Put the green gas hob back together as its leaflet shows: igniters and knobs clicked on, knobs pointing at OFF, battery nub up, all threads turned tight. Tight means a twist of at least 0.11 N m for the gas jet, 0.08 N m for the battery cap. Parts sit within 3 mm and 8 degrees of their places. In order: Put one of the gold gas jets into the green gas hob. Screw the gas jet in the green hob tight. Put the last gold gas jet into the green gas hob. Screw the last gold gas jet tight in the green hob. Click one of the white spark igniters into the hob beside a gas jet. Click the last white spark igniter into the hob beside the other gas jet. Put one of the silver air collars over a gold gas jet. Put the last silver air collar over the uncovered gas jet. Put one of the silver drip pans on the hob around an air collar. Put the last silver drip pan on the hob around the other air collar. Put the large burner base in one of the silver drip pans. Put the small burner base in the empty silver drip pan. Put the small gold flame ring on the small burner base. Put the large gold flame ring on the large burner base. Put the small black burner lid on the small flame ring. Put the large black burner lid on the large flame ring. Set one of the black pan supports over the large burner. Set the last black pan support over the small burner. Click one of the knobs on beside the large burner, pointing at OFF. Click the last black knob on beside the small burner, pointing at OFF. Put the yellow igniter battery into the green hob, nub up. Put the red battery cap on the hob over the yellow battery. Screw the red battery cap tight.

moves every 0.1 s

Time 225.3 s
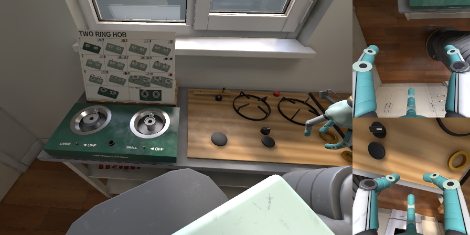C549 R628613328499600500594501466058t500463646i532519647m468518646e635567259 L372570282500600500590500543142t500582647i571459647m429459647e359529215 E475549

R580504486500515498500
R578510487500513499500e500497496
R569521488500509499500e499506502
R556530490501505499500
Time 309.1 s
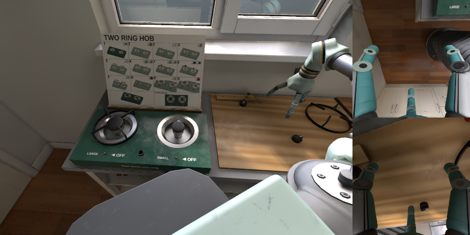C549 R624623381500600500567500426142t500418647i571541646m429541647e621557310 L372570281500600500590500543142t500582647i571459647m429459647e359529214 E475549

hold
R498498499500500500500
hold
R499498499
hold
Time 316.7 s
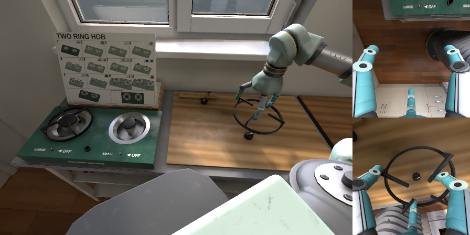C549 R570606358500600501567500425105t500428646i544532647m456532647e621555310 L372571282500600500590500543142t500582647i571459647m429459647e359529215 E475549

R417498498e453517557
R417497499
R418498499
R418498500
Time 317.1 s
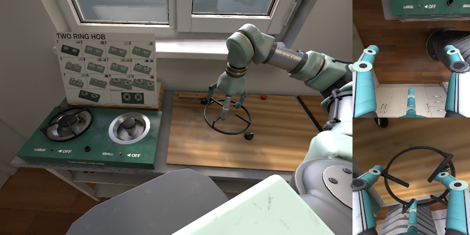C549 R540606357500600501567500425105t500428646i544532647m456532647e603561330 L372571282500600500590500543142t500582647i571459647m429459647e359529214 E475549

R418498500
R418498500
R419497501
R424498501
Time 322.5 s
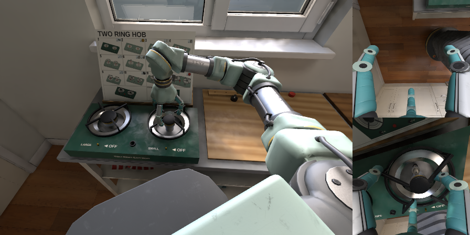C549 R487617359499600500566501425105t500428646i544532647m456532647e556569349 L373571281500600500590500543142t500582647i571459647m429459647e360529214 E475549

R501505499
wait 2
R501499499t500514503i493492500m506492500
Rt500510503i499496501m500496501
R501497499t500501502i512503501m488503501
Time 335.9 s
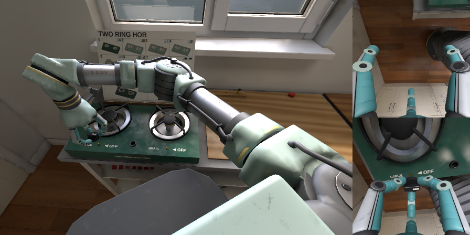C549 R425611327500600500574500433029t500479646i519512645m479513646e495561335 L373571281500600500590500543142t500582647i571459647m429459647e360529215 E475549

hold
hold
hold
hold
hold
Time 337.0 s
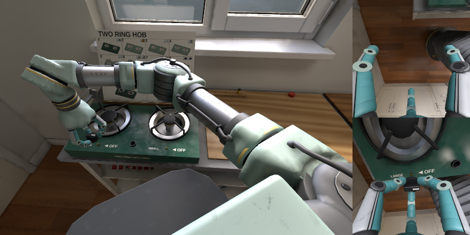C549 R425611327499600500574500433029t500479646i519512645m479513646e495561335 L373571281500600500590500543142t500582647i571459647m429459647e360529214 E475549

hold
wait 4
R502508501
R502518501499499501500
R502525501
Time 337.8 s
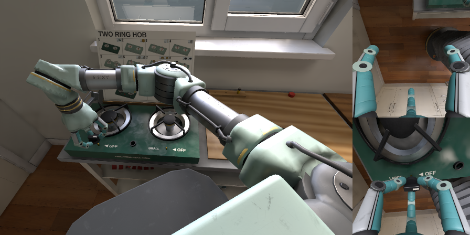C549 R425615327499600499575500433029t500479646i519512645m479513646e496563336 L373571281500600500590500543142t500582647i571459647m429459647e360529214 E475549

R501522500499499502500
R501517500
R501512500
R501508500
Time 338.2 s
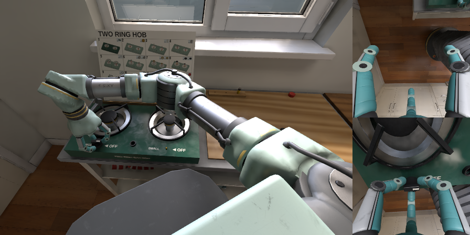C549 R425622327497600498575501434029t500479646i519512645m479513646e497569335 L373571281500600500590500543142t500582647i571459647m429459647e360529214 E475549

R502506499
R502503499
Rt499521489i477487486
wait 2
R502502499
R502505499
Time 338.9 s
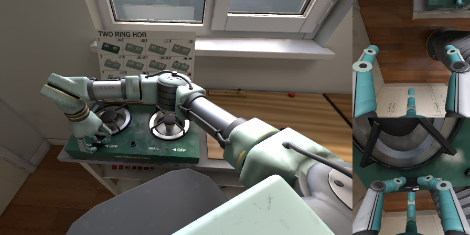C549 R425623327497600498575501434029t500479646i519512645m479512646e497570335 L373571281500600500590500543142t500582647i571459647m429459647e360529214 E475549

R502507499
R502508499t499521490i477487488
R501509499
R501510500
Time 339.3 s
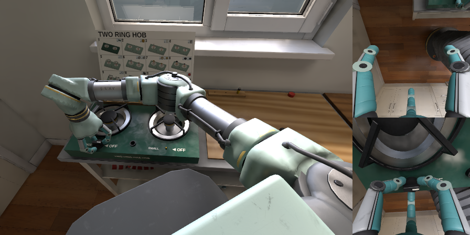C549 R425624328497600499575502434029t500479646i519511645m479512646e497571335 L373571282500600500590500543142t500582647i571459647m429459647e360529215 E475549

Rt500521489i476486486m527485484
hold
R502506499
R502502499
R502498499
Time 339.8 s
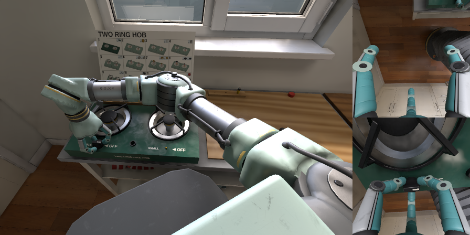C549 R425624327497600498575501434029t500479646i519512645m479513646e497570335 L373571282500600500590500543142t500582647i571459647m429459647e360529215 E475549

R502495499
R502494499
R502494499
R502494499
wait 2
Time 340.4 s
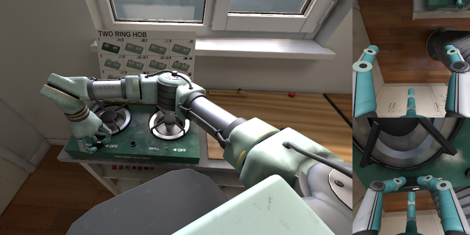C549 R425623327498600498575501434029t500479646i519511645m479513646e497570335 L373571281500600500590500543142t500582647i571459647m429459647e361529214 E475549

R502494499t500511496i487493494m514491494
R502493499t500500499i499500500m501500500
Rt500499500i501501500m499501500
R502491499t500498499i502501499m498501499
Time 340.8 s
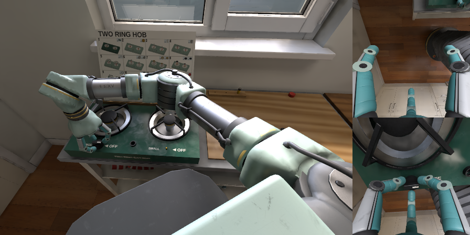C549 R425622327497600498575501434032t500477646i521512646m479513646e497569335 L373571281500600500590500543142t500582647i571459647m429459647e360529214 E475549

R508482500t500496500i503502499m497502499e502493503
R517471502t500493500i505503500m495503500e510486509
R539470505t500494501e532488520
R562479507t500496501i503502501m497501501e552494527
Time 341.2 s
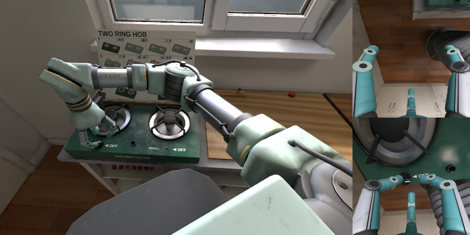C549 R434613328497600499575501434043t500470646i525515646m474516646e502565339 L373571282500600500590500543142t500582647i571459647m429459647e361528215 E475549

R579489509500499500500i502501501e568501529
R585495510t500499500e575503525
R585498509499498499500t500499500e577504519
R584499509e578502513
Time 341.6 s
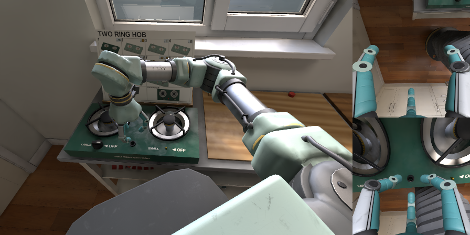C549 R462611332497600499576502435046t500469647i527515646m473516647e528565348 L373570281500600500590500543142t500582647i571459647m429459647e360528214 E475549

R583500509500498498500e580502507
R584500509e580502500
R584500509500498499500e582500493
R584499509
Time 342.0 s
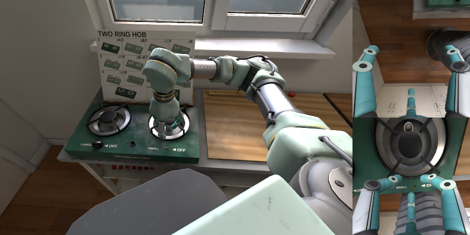C549 R492611336497600499577502436046t500469647i527515646m473516647e557566349 L372571281500600500590500543142t500582647i571459647m429459647e360529214 E475549

R584500509500498499500
R584499510500498499500
R583499509500498499500
R582499510500498499500
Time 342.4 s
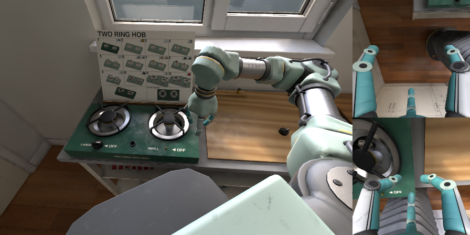C549 R522611339498600499579501438046t500469647i527515646m473516647e589563340 L372571281500600500590500543142t500582647i571459647m429459647e359529214 E475549

R582499509500498499500
R583499509500498499500
R583499509500498499500
R583499509
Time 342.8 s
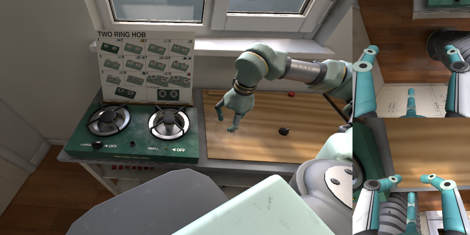C549 R551611343499600499580501440046t500469647i527515646m473516647e614557319 L372571282500600500590500543142t500582647i571459647m429459647e359529214 E475549

R582499509500499499500
R582499509500498499500
R582499510
R582500509501498499500
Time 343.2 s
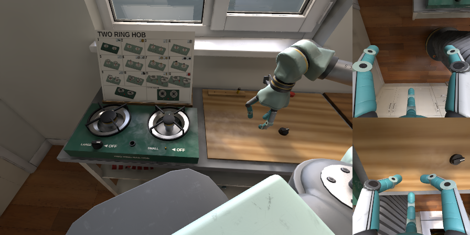C549 R581612347499600499581500442046t500469647i527515646m473516647e628551298 L372571282500600500590500543142t500582647i571459647m429459647e359529215 E475549

R582503509e515489461
R580509509501499499500e510493470
R571519508e506498481
R559529506
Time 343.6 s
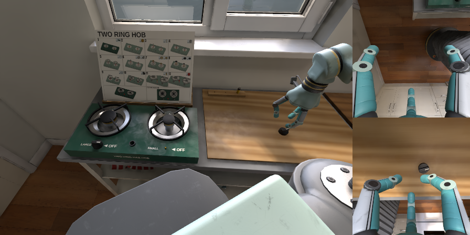C549 R608616351499600500582500443046t500469647i527515646m473516647e632548286 L372570282500600500590500543142t500582647i571459647m429459647e359529215 E475549

R539534503
R522533502
R508522500
hold
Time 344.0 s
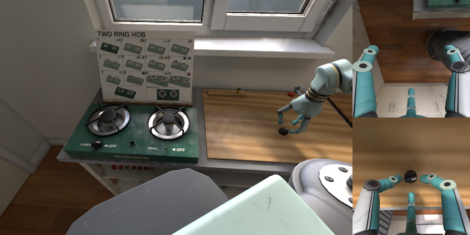C549 R616627352500600500582500443046t500469647i527515646m473516647e632548286 L372570282500600500590500543142t500582647i571459647m429459647e359529215 E475549

hold
hold
hold
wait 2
R498498499
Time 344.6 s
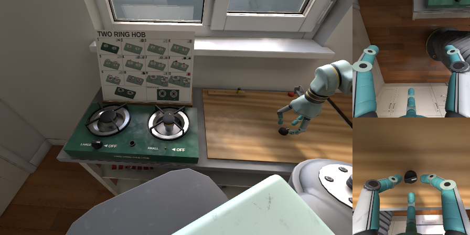C549 R616627352500600500582500443046t500469647i527515646m473516647e632548286 L372570282500600500590500543142t500582647i571459647m429459647e359529215 E475549

hold
R498498499
hold
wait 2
R500506499
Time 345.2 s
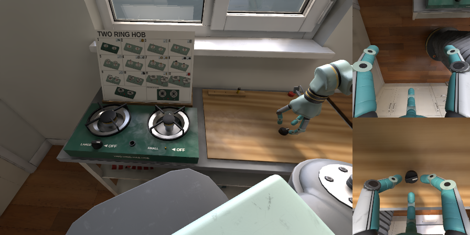C549 R616627352500600500582500443046t500469647i527515646m473516647e632548286 L372570282500600500590500543142t500582647i571459647m429459647e359529215 E475549

R500513499
R500517499
R500515499
R501512499
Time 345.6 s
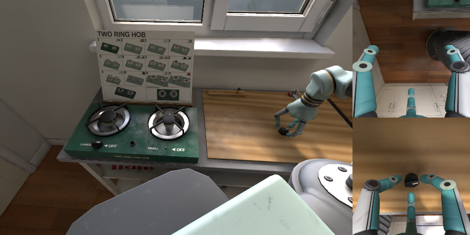C549 R616632352500600500582500443046t500469647i527515646m473516647e632549287 L372570282500600500590500543142t500582647i571459647m429459647e359529215 E475549

R500510499
R500506499
hold
hold
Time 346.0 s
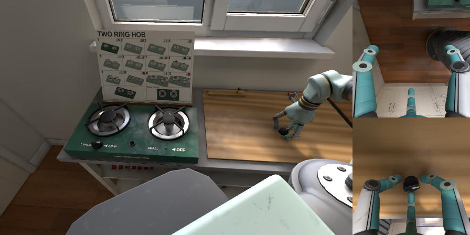C549 R616635352500600500582500443046t500469647i527515646m473516647e632550288 L372570282500600500590500543142t500582647i571459647m429459647e359529215 E475549

hold
Rt500504500i497498500m504497500
Rt500505500i496498500m505497500
Rt500505500i496498500m505497500
Rt500505500i496498500m505497500
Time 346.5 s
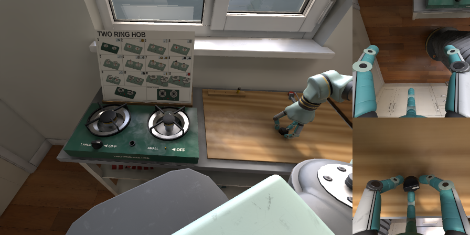C549 R616635352500600500582500443037t500473647i523514647m477513647e632550288 L372570282500600500590500543142t500582647i571459647m429459647e359529215 E475549

Rt500505500i496497500m505497500
Rt500505500i496497500m505497500
Rt500504498i495497498m506496497
Rt500512494i485491492m516491491
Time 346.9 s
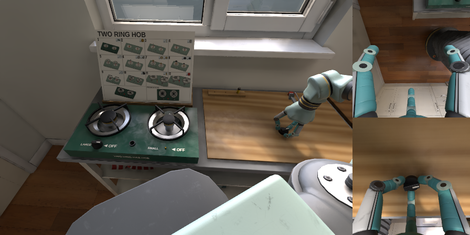C549 R616635352500600500582500443032t500476647i521512647m479512647e632550288 L372570282500600500590500543142t500582647i571459647m429459647e359529215 E475549

Rt500520490i476486485m525486484
Rt500522489i474486484m527485483
Rt500518491i477488487m523487486
Rt500514494i482491491m518489490
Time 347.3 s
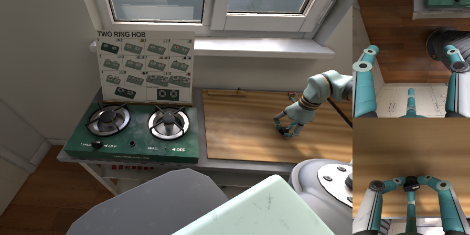C549 R616635352500600500582500443029t500477646i521511646m480511646e632550288 L372570282500600500590500543142t500582647i571459647m429459647e359529215 E475549

R500495499
R499480499
R496462499
R481446498500501500500e502495493
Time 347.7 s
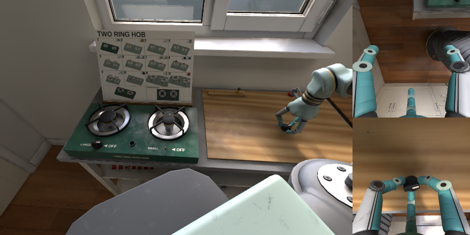C549 R615627352500600500582500443030t500477646i521511646m480511646e632548287 L372570282500600500590500543142t500582647i571459647m429459647e359529215 E475549

R464442496500503500500e500498499
R443452495500504500500t500516493i479489489m521488488
R430467494500505500500t500519491i476488487m524486486
R421483494500505500500t500521490i474487485m526485484
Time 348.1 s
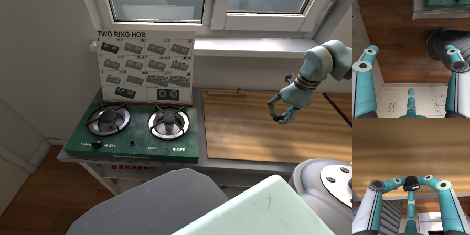C549 R595612351500600501579500439030t500477646i520511646m480511646e632548289 L372570282500600500590500543142t500582647i571459647m429459647e359529215 E475549

R418492493500505500500
R418498491499505500500t500518492i477488488m523487487
R418499489499506500500t500513494i481491491m519489490
R418499487500507501500
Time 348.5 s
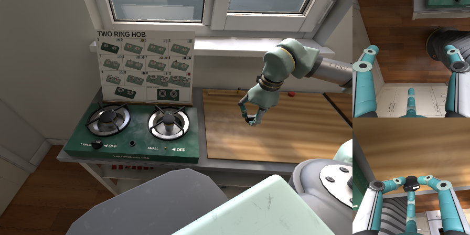C549 R565611347501600500575499433030t500478646i520512646m480511646e625553305 L372570282500600500590500543142t500582647i571459647m429459647e359528215 E475549

R418498484500507501500t500514494e458515560
R419498481500506501500e449516560
R420498479500506500500e442515560
R421499476500506500500e432516558
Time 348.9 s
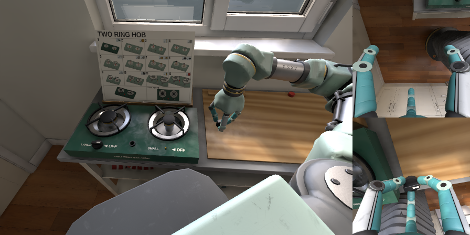C549 R536611341500600500569500428030t500477646i520512646m480511646e608559326 L372571282500600500590500543142t500582647i571459647m429459647e359529215 E475549

R422499474500506500500e426517553
R422499472500505500500e418515548
R424499471500505501500t500515493i480490489m520489489
R428499471t500516493i479489489m521488489
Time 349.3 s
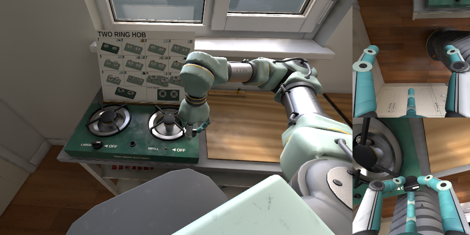C549 R508611331501600500564500423030t500477646i520512646m480511646e579564344 L372571281500600500590500543142t500582647i571459647m429459647e360529214 E475549

R436498473499503501500
R447498478
R460499484
R477499490
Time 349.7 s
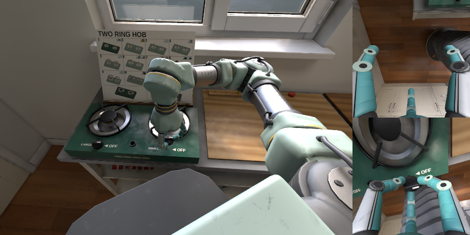C549 R490611324500600500563500422030t500478646i520512646m480511646e555567350 L372571281500600500590500543142t500582647i571459647m429459647e360529214 E475549

Rt500514494i481491491m519489490
hold
hold
hold
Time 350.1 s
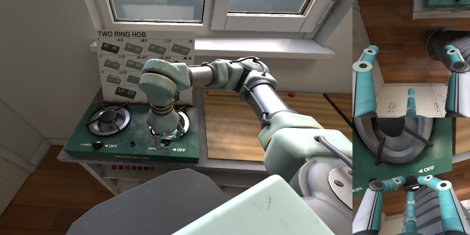C549 R488611323500600500563500422030t500477646i520512646m480511646e551567350 L372571281500600500590500543142t500582647i571459647m429459647e360529214 E475549

hold
hold
R502499500
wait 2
R502499499
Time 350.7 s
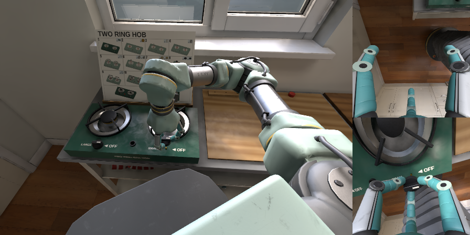C549 R489611323500600500563500422030t500477646i520512646m480511646e552567350 L372571281500600500590500543142t500582647i571459647m429459647e360529214 E475549

hold
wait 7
R501510499
R500519499500501501500
R500525499
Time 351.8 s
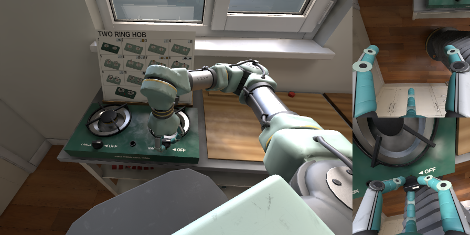C549 R489615323499600499563500422030t500477646i520512646m480511646e552569349 L372571281500600500590500543142t500582647i571459647m429459647e360529214 E475549

R500522499
R501518499
R501513499
R501508499
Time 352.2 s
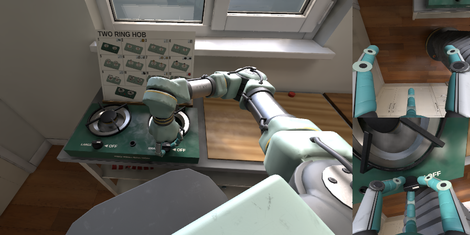C549 R488622323499600500562500422030t500477646i520512646m480511646e553574348 L372571281500600500590500543142t500582647i571459647m429459647e360529214 E475549

R501506499
hold
Rm519490490
Rt500516493i478490489m522489489
Rt500518491i476488486m524487486
Rt500520490i474487484m527486484
R502501500
R502503500i474487485
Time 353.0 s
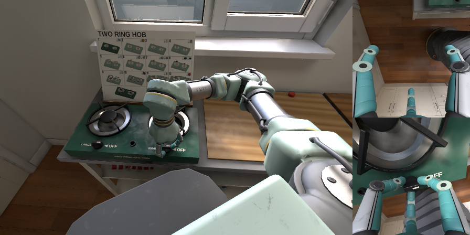C549 R488623323499600500562500422029t500478646i520512646m480511646e554575348 L372571281500600500590500543142t500582647i571459647m429459647e360529214 E475549

R502505499t500519491
R502508499
R502509499
R502510500500500500500
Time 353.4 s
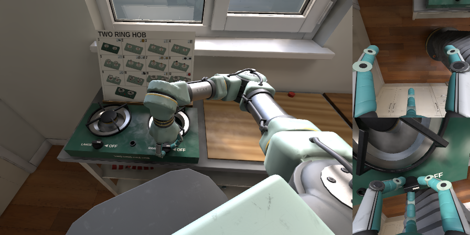C549 R488624323499600500562501422029t500478645i520512645m480511646e554576348 L372571282500600500590500543142t500582647i571459647m429459647e360529215 E475549

R502510499i475485485m526485484
hold
hold
R502506499
R502502499
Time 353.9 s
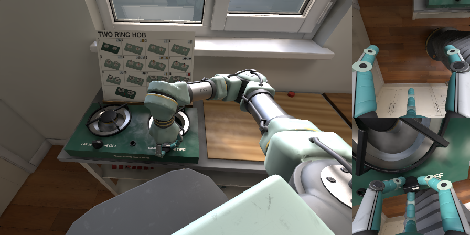C549 R488624324498600500562501422029t500478645i520511645m480511645e554576349 L372571282500600500590500543142t500582647i571459647m429459647e360529215 E475549

R502498499
R502495499
R501495499
R501495499e498501500
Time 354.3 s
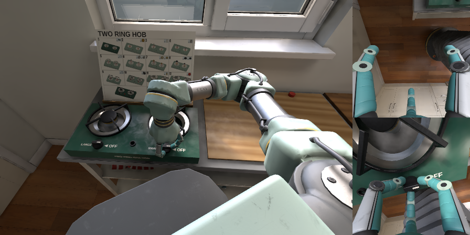C549 R489623323499600500562501422029t500478646i520511645m480511646e554575348 L372571282500600500590500543142t500582647i571459647m429459647e360529214 E475549

hold
hold
hold
R501495499t500515493i481489490m521489489
R501494499t500505498i493496497m507496497
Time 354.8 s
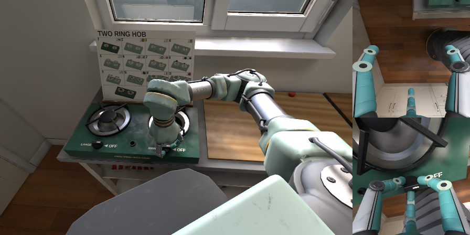C549 R489623323499600500562501422030t500477646i521512646m480511646e554576348 L372570281500600500590500543142t500582647i571459647m429459647e360528214 E475549

R501493499t500499500i501500500m499500500
R502491500t500498500i502501500m498501500
R505480503t500497500i502501500m498501500
R512472509501502500500t500496500i502502500m497502500
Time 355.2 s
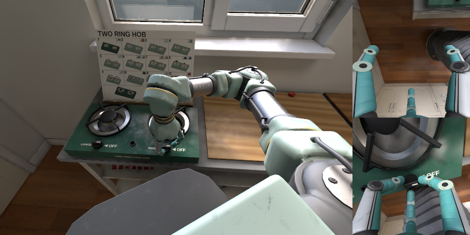C549 R489618324499600500562501422035t500474646i523513646m478512646e554574349 L372570281500600500590500543142t500582647i571459647m429459647e360529214 E475549

R528471523502505500500t500496500i502501500m497502500
R545479537503509500500i502501500m497502500
R558489547504513500500t500498500i502501500m498502500
R562495550504516500500
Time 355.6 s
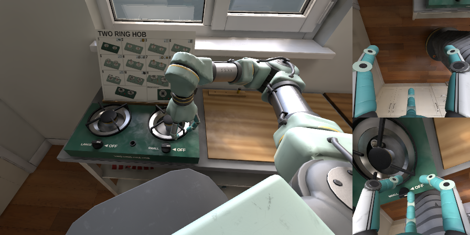C549 R505612337499600504552504415042t500471646i525514646m475514646e570566347 L372570281500600500590500543142t500582647i571459647m429459647e360529214 E475549

R562497551505518500500
R561498551506519500500
R560499550507520501500
R560499550508521501500
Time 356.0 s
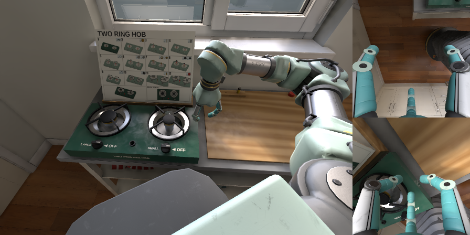C549 R526611356499599511531511405043t500470646i526515646m474515646e593562337 L372570281500600500590500543142t500582647i571459647m429459647e360529214 E475549

R561499550508522502500
R561499550508522502500
R561499550508522503500
R560499550508521503500
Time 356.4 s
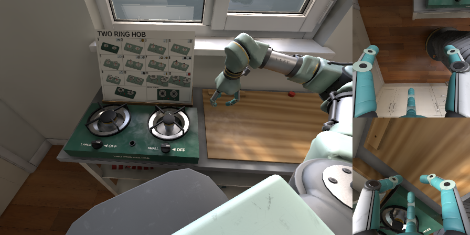C549 R548611375500598520504520402043t500470646i526515646m474515646e606561327 L372570282500600500590500543142t500582647i571459647m429459647e359529214 E475549

R560499550508520503500
R560500550507518503500
R560503550506516503500
R557507549506514504500
